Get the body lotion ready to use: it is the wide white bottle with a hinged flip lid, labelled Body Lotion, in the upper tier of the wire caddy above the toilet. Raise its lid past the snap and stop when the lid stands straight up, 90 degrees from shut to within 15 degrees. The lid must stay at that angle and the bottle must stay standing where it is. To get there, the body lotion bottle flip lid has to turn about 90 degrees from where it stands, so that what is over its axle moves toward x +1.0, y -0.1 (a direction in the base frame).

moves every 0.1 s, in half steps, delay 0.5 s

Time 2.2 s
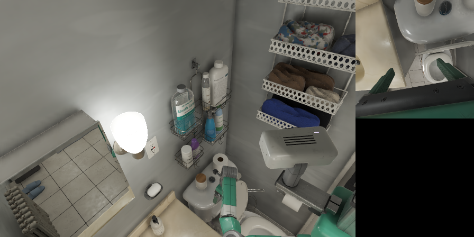C543 R530817412483599500568512572110e532759326

hold
R500496500
R500486500e500486500
R500472500e500472500
R500460500e500460500
R500452500e500456500
R500446500e497452500
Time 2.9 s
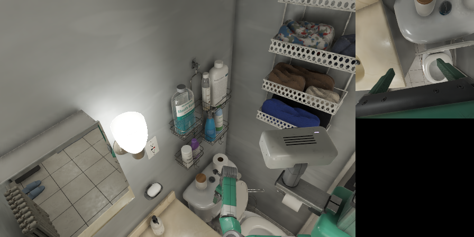C543 R530817412483599500568512572110e531759326

R500450500e499454501
R500456500e500456500
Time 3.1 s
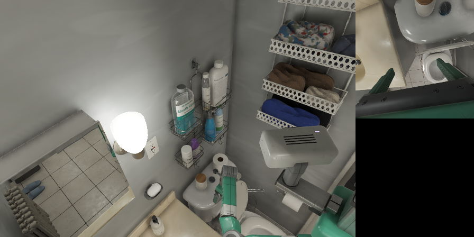C543 R530814412483599500568512572110e531757326

R500460500e501458501
R500460500e500458500
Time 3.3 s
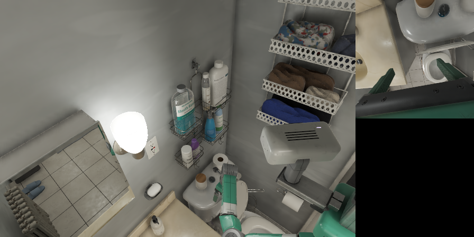C543 R530810412483599500568512572110e531754326

R500456500e500456500
R500454500e500456500
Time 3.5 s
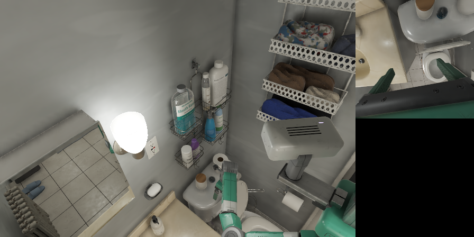C543 R530803412483599500569511572110e531747326

R500458500e500456500
R500460500e500458500
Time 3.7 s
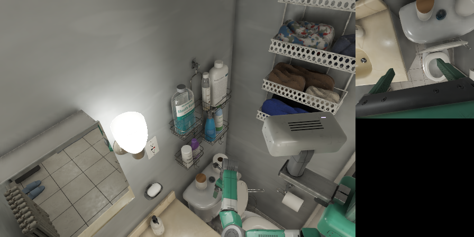C543 R530800412483599500568511572110e531745326

R500460500e500458500
R500458500e500458500
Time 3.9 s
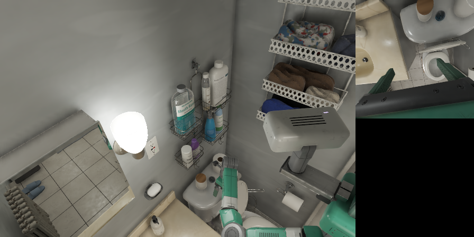C543 R530794412483599500568511572110e531738326

R500462500e501458499
R500472500e503464500
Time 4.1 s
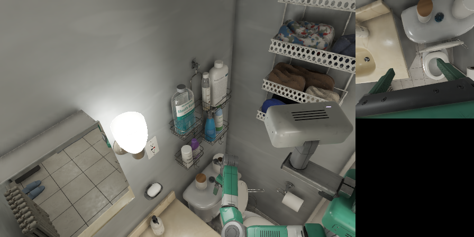C543 R530790412483599500568511572110e531733326

R500488500
hold
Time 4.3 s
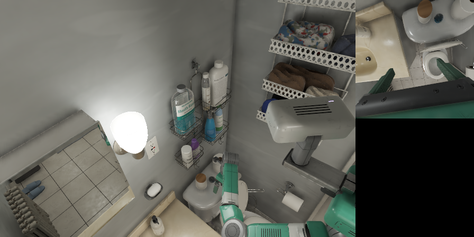C543 R530785412483599500568511572110e531729326

hold
hold
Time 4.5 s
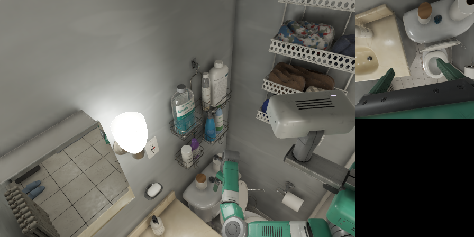C543 R530781412483599500568511572110e531724326

hold
R500486506504498501460
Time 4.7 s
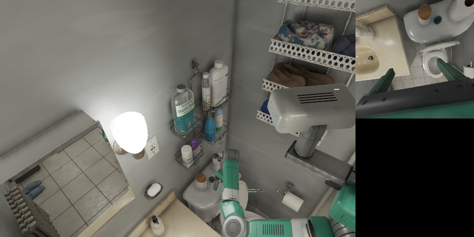C543 R530780412483599500568511572110e532722326

R502470510511496502500
R502452518520494502500
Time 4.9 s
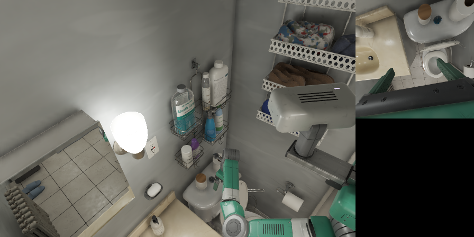C543 R530780412483599500568511572110e531722326

R505440524526492502500
R507426531533492503500
R508414535535492503500
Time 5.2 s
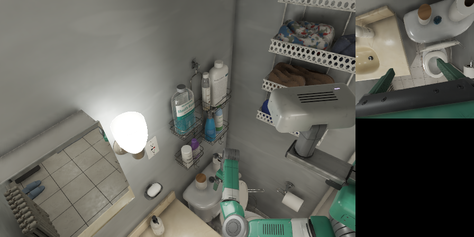C543 R530780412483599500568511572109e531722326

R511410538535488500500
R511412538531482496500
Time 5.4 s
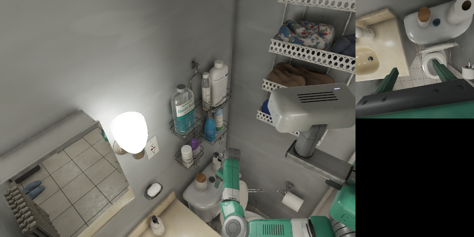C543 R531776414482598505567508574070e531722324

R513414536522474494500
R515412536515470490500
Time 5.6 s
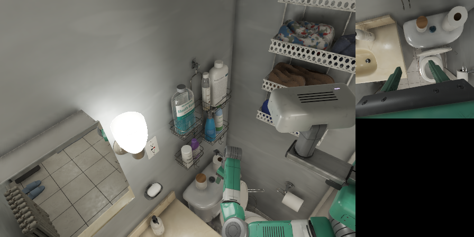C543 R531769417481597514565501576070e530722322

R517414538512470487500
R518416536512470487500
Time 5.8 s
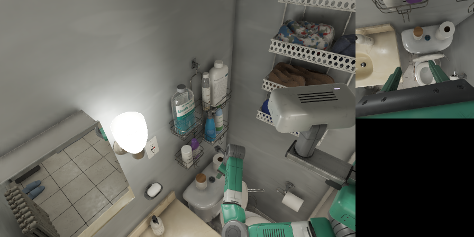C543 R532762419480595524563494577070e530722321

R517418538512470487500
R518418539514470485500
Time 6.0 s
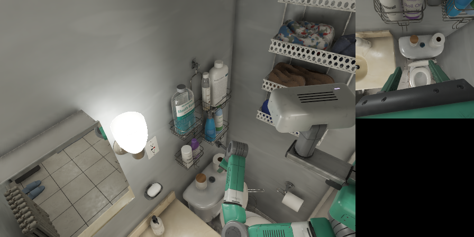C543 R533750424479591535556482581070e530721323

R517418540517470488500
R517416543519472491500
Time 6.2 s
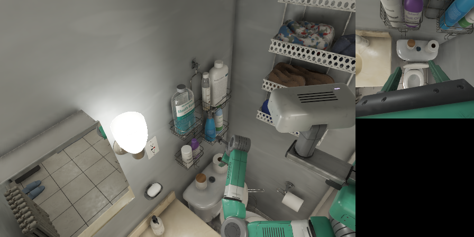C543 R535741428479591537546476586070e530718329

R516416545525476496500
R516416548531480502500
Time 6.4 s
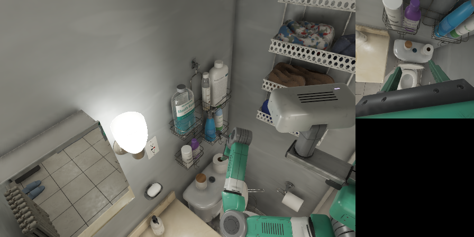C543 R537732432479590539535470589070e530715334

R514416549536484506500
R513414550537486507500
